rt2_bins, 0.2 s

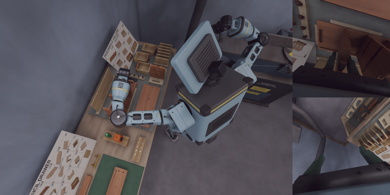R 427 -345 313, 42 1 -91, -1 100 1, 110. L 479 404 173, 15 14 -98, -67 75 0, 31. Base. Camera -71 498 1182, 34 -18 -92, -53 -85 -3

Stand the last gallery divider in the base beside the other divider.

0 128 128 128 128 128 128 0 128 128 128 128 128 128 171 128 128 128
